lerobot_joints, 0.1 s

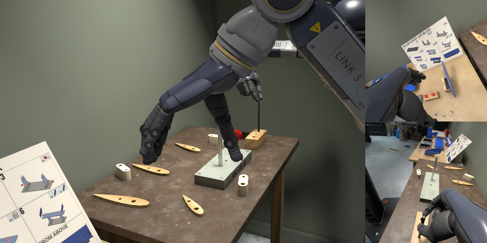R joints 98 79 -87 86 123 -104 -59, 270 -392 188, -42 21 -88, 45 89 0, 7, tips 15 31 124, 15 62 126, 6 43 74, -10 40 66, -21 39 59. L joints 97 73 -41 101 83 -103 -6, 340 485 324, 0 0 -100, -100 0 0, 96, tips 15 12 123, 21 -106 124, 4 -106 125, -13 -107 122, -28 -104 102. Torso joints 583. Base. Camera 242 918 509, 24 -92 -30, -97 -23 -6
{"right_j1.pos": 98.0, "right_j2.pos": 79.3, "right_j3.pos": -86.8, "right_j4.pos": 86.5, "right_j5.pos": 123.4, "right_j6.pos": -104.0, "right_j7.pos": -59.2, "right_grip.pos": 7, "right_thumb_x.pos": 15.3, "right_thumb_y.pos": 30.7, "right_thumb_z.pos": 124.4, "right_index_x.pos": 15.4, "right_index_y.pos": 61.6, "right_index_z.pos": 125.9, "right_middle_x.pos": 5.8, "right_middle_y.pos": 43.3, "right_middle_z.pos": 74.1, "right_ring_x.pos": -9.6, "right_ring_y.pos": 40.2, "right_ring_z.pos": 66.0, "right_little_x.pos": -21.3, "right_little_y.pos": 39.1, "right_little_z.pos": 59.3, "left_j1.pos": 96.9, "left_j2.pos": 72.7, "left_j3.pos": -41.5, "left_j4.pos": 101.5, "left_j5.pos": 82.6, "left_j6.pos": -102.9, "left_j7.pos": -6.2, "left_grip.pos": 100, "left_thumb_x.pos": 15.0, "left_thumb_y.pos": 12.0, "left_thumb_z.pos": 123.1, "left_index_x.pos": 21.1, "left_index_y.pos": -105.7, "left_index_z.pos": 124.2, "left_middle_x.pos": 4.0, "left_middle_y.pos": -106.2, "left_middle_z.pos": 125.3, "left_ring_x.pos": -12.5, "left_ring_y.pos": -106.9, "left_ring_z.pos": 121.5, "left_little_x.pos": -28.1, "left_little_y.pos": -104.4, "left_little_z.pos": 102.2, "t1.pos": 583.2, "forward.pos": 0.0, "left.pos": 0.0, "turn_left.pos": 0.0}

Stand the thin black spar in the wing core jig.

{"right_j1.pos": 98.0, "right_j2.pos": 79.3, "right_j3.pos": -86.8, "right_j4.pos": 86.5, "right_j5.pos": 123.4, "right_j6.pos": -104.0, "right_j7.pos": -59.2, "right_grip.pos": 1, "right_thumb_x.pos": 15.3, "right_thumb_y.pos": 34.7, "right_thumb_z.pos": 124.4, "right_index_x.pos": 16.4, "right_index_y.pos": 55.6, "right_index_z.pos": 125.9, "right_middle_x.pos": 5.7, "right_middle_y.pos": 43.2, "right_middle_z.pos": 74.1, "right_ring_x.pos": -9.7, "right_ring_y.pos": 40.2, "right_ring_z.pos": 66.0, "right_little_x.pos": -20.9, "right_little_y.pos": 39.0, "right_little_z.pos": 58.9, "left_j1.pos": 96.9, "left_j2.pos": 72.7, "left_j3.pos": -41.5, "left_j4.pos": 101.5, "left_j5.pos": 82.6, "left_j6.pos": -102.9, "left_j7.pos": -6.2, "left_grip.pos": 100, "left_thumb_x.pos": 15.0, "left_thumb_y.pos": 12.0, "left_thumb_z.pos": 123.1, "left_index_x.pos": 21.1, "left_index_y.pos": -105.7, "left_index_z.pos": 124.2, "left_middle_x.pos": 4.0, "left_middle_y.pos": -106.2, "left_middle_z.pos": 125.3, "left_ring_x.pos": -12.5, "left_ring_y.pos": -106.9, "left_ring_z.pos": 121.5, "left_little_x.pos": -28.1, "left_little_y.pos": -104.4, "left_little_z.pos": 102.2, "t1.pos": 583.2, "forward.pos": -0.1, "left.pos": 0.0, "turn_left.pos": 0.0}
